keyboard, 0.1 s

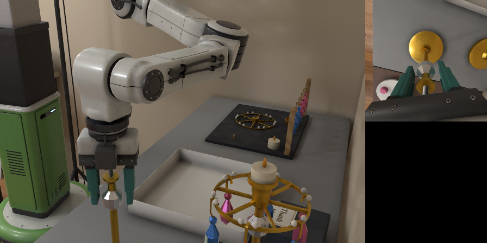R -119 380 555, 0 100 0, 100 0 4, 50. Base. Camera 1367, 1 39 92, 100 -1 0

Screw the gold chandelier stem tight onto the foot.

> x6
